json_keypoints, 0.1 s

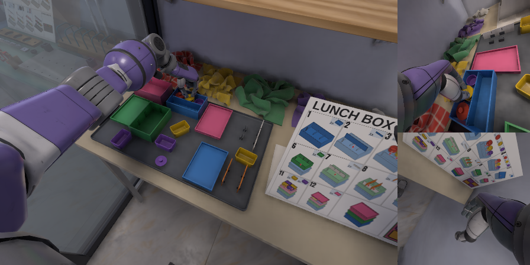R 261 -272 281, -79 -26 -55, 60 -48 -64, 46, tips 15 16 124, 21 78 125, 4 78 125, -12 79 122. L 625 288 58, 0 -2 -100, -62 78 -1, 0, tips 15 -36 125, 16 -59 126, 6 -44 68, -10 -41 60. Base. Head 24 54. Camera 136 30 566, 54 24 -81, 41 -91 0
{"right": {"points": [355.8, -241.8, 347.9, 240.8, -256.6, 302.6, 280.7, -288.3, 260.1], "thumb": [15.1, 16.4, 123.8], "index": [21.0, 77.6, 125.4], "middle": [4.1, 77.7, 125.0], "ring": [-12.4, 78.6, 121.8]}, "left": {"points": [625.2, 289.7, 178.1, 618.5, 295.5, 58.0, 631.2, 279.6, 58.2], "thumb": [15.4, -36.1, 124.7], "index": [16.0, -58.6, 125.9], "middle": [6.0, -44.4, 67.6], "ring": [-9.9, -41.4, 59.8]}, "base": [0.0, 0.0, 0.000], "head": [0.419, 0.943]}

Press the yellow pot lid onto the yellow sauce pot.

{"right": {"points": [355.8, -242.1, 347.7, 240.8, -256.9, 302.4, 280.6, -288.5, 260.1], "thumb": [15.0, 16.7, 124.3], "index": [20.9, 77.8, 125.4], "middle": [4.0, 77.6, 125.1], "ring": [-12.5, 78.7, 121.7]}, "left": {"points": [625.1, 289.7, 173.1, 618.6, 295.3, 53.0, 631.1, 279.7, 53.2], "thumb": [16.2, -42.5, 123.0], "index": [16.7, -53.1, 124.3], "middle": [6.0, -44.3, 67.7], "ring": [-9.9, -41.3, 59.9]}, "base": [-0.1, 0.3, 0.000], "head": [0.419, 0.942]}
